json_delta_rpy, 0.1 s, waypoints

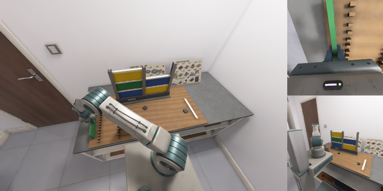R 448 496 74, 0 1 -100, 7 -100 -1, 12. Base. Head -11 49. Camera 0 135 855, 64 -13 -76, -20 -98 0

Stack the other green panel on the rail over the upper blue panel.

{"arm": {"position": {"x": 1.5, "y": -3.8, "z": 38.9}, "rotation": {"roll": -0.5, "pitch": 0.1, "yaw": 0.0}, "grip": 0.00}, "base": {"forward": -0.1, "left": 0.0, "turn_left": 0.0}, "head": {"pan": 0.1, "tilt": 0.0}}
